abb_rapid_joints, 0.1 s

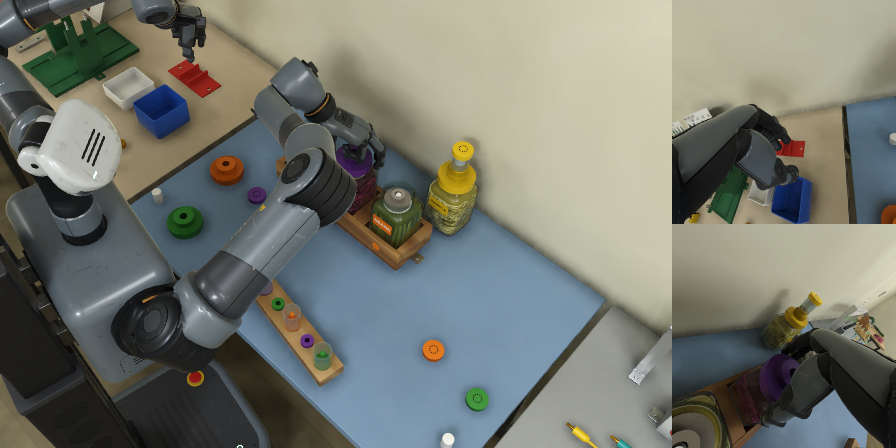R joints 120 28 -104 93 93 -89 130, 585 25 168, 0 -3 -100, 67 -74 2, 87, tips 17 -4 124, 28 99 124, 6 101 125, -13 41 64. L joints 117 122 -97 120 -103 88 -117, 443 414 251, 1 0 -100, -70 -71 -1, 33, tips 17 -22 124, 26 -72 125, 6 -72 125, -13 -40 67. Torso joints 549. Base. Camera -2 -706 1207, 36 47 -81, 81 -59 1
T_ROB_R: MoveAbsJ [119.7,28.5,-104.2,93.4,92.6,-89.0,129.9], vmax, fine, tool0;
T_ROB_R: g_MoveTo 87.3;
T_ROB_R: Set_thumb [16.7,-4.1,123.6];
T_ROB_R: Set_index [28.3,98.8,124.4];
T_ROB_R: Set_middle [5.6,100.7,124.7];
T_ROB_R: Set_ring [-13.2,41.1,63.5];
T_ROB_L: MoveAbsJ [117.5,121.6,-97.5,119.7,-103.0,87.5,-116.7], vmax, fine, tool0;
T_ROB_L: g_MoveTo 33.3;
T_ROB_L: Set_thumb [16.8,-21.8,123.6];
T_ROB_L: Set_index [25.8,-71.6,124.7];
T_ROB_L: Set_middle [5.6,-71.6,124.8];
T_ROB_L: Set_ring [-13.1,-40.1,66.7];
Set_torso [548.7];
Set_base [0.0,0.0,0.0];

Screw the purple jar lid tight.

T_ROB_R: MoveAbsJ [118.6,39.2,-104.7,106.7,79.2,-75.1,113.1], vmax, fine, tool0;
T_ROB_R: g_MoveTo 85.8;
T_ROB_R: Set_thumb [16.9,-4.1,123.6];
T_ROB_R: Set_index [28.3,97.5,124.4];
T_ROB_R: Set_middle [5.6,98.5,124.5];
T_ROB_R: Set_ring [-13.2,40.1,66.5];
T_ROB_L: MoveAbsJ [117.5,121.7,-97.5,119.7,-103.0,87.5,-116.6], vmax, fine, tool0;
T_ROB_L: g_MoveTo 33.1;
T_ROB_L: Set_thumb [17.1,-21.7,123.7];
T_ROB_L: Set_index [25.9,-71.5,124.7];
T_ROB_L: Set_middle [5.6,-72.2,124.4];
T_ROB_L: Set_ring [-13.1,-40.0,66.8];
